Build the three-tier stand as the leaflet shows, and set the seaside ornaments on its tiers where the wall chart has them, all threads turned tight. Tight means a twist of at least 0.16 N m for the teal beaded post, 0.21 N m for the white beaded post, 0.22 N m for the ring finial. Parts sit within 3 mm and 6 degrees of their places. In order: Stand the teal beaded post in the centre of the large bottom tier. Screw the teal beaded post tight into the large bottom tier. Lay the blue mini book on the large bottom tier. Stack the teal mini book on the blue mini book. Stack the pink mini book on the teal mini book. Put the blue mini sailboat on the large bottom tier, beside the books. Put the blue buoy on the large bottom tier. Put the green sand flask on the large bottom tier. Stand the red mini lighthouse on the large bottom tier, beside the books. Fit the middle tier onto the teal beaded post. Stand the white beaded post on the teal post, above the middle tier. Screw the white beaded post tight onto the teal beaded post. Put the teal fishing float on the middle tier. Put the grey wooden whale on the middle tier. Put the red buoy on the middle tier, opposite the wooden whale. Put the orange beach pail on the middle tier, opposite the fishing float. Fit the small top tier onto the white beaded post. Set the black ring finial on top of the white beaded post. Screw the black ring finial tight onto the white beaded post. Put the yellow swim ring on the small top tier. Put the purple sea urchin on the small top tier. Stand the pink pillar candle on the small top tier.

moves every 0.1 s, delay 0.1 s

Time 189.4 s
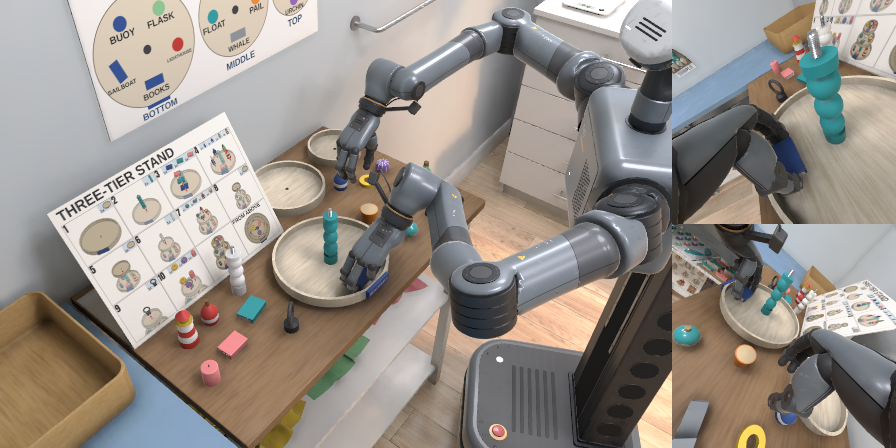C543 R511724535499600499434499425043t517517624i526577624m506577624r487540567e602669602 L512738469488599512561498580058t517491624i527416625m506416624r487458556e552675397

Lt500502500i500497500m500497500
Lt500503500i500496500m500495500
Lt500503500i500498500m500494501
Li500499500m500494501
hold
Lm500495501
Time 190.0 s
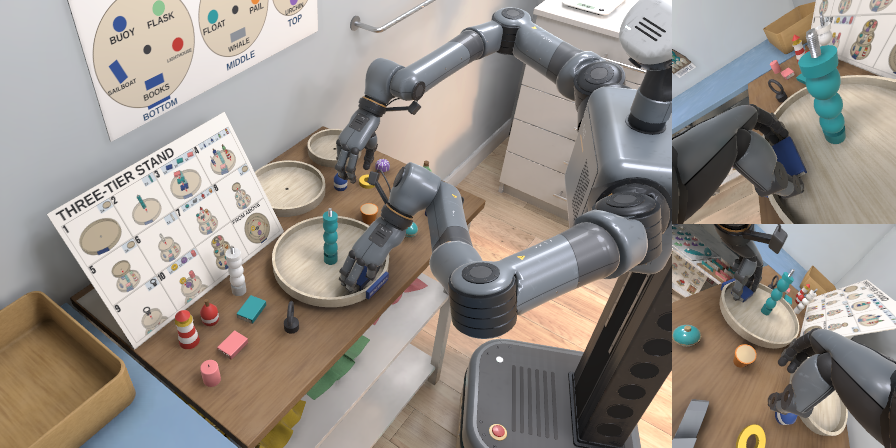C543 R512724536499600499434499425043t517517624i526577624m506577624r487540567e602669602 L512738469488599512561498580066t516494624i527413625m506412625r487458556e552675397

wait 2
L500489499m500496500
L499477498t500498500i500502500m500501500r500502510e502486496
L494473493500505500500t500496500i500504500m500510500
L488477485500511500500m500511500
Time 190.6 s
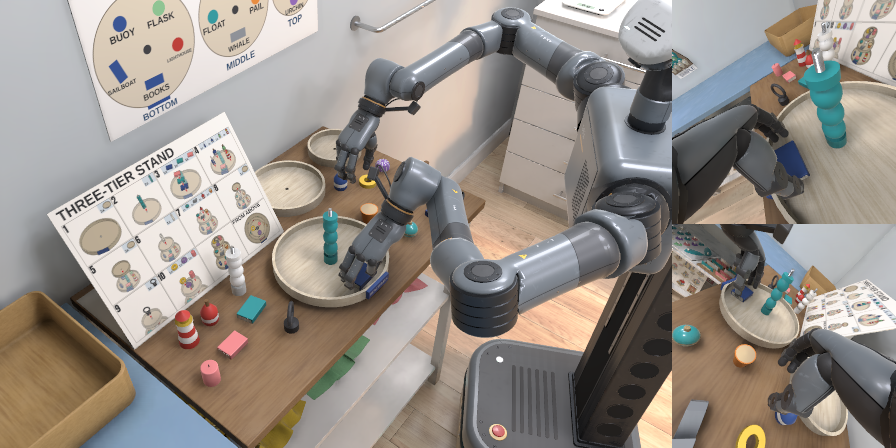C543 R511724536499600499434499425043t517517624i526577624m506577624r487540567e602669602 L510731468489599512563498578063t516493624i527414625m506413625r487460564e553670394

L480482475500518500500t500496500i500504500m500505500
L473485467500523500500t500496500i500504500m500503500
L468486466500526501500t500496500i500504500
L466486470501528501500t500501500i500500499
